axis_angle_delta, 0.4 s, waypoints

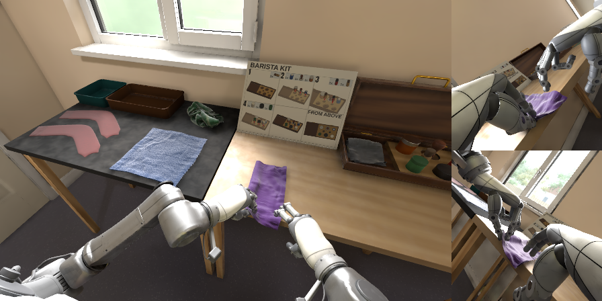R 445 -48 14, 49 30 -82, 70 43 57, 70, tips 12 8 134, 26 94 135, 7 94 135, -11 44 71. L 475 53 22, 44 -32 -84, -68 49 -55, 0, tips 17 -40 135, 25 -54 136, 8 -54 136, -11 -44 64. Base. Head 17 41. Camera 133 25 549, 72 22 -66, 29 -96 0

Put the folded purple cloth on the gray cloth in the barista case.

right position: 0.1 0.9 -0.3; rotation: 0.44 -0.77 -0.46 4.1; gripper: 6.3; thumb: 0.0 0.2 0.0; index: 0.0 -0.3 0.0; middle: 0.0 -0.2 0.0; ring: 0.0 -0.1 0.0
left position: 0.0 0.0 0.0; thumb: 0.4 -2.9 -1.1; index: -0.4 1.3 -0.6; middle: -0.2 1.4 -0.8; ring: 0.0 -0.1 -0.3
base: 0.0 0.0 0.0
